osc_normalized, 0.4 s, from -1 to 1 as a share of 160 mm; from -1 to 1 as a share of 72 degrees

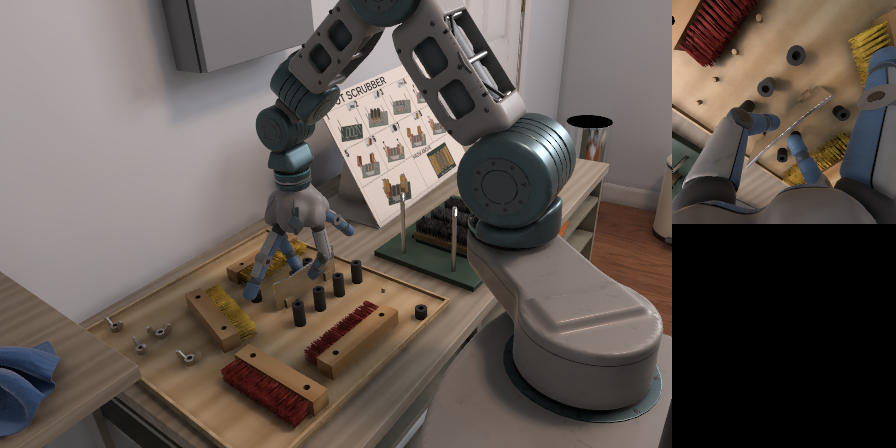R 548 -88 60, 0 0 -100, 100 -5 0, 21, tips 0 -20 157, 123 0 138, 0 20 157, -123 0 138. Base. Camera -45 499 584, 58 -67 -47, -78 -62 -8

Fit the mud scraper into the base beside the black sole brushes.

[0.000, 0.000, 0.000, 0.000, 0.000, 0.000, 0.88, 0.000, 0.046, 0.000, 0.000, 0.000, 0.000, 0.000, -0.042, 0.000, 0.000, 0.000, 0.000, 0.000, 0.000, 0.000]
